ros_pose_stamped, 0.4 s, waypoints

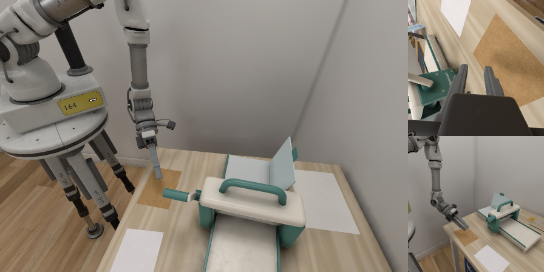R 384 200 60, 76 -22 -62, -59 17 -79, 26. Camera 782 88 550, -61 45 -65, 60 80 -1
pose: {position: {x: 0.3844, y: 0.2000, z: 0.0596}, orientation: {x: -0.539, y: 0.719, z: -0.350, w: 0.263}}
gripper: {position: 0.0256}

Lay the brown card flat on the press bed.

pose: {position: {x: 0.3845, y: 0.1968, z: 0.0476}, orientation: {x: -0.539, y: 0.719, z: -0.350, w: 0.263}}
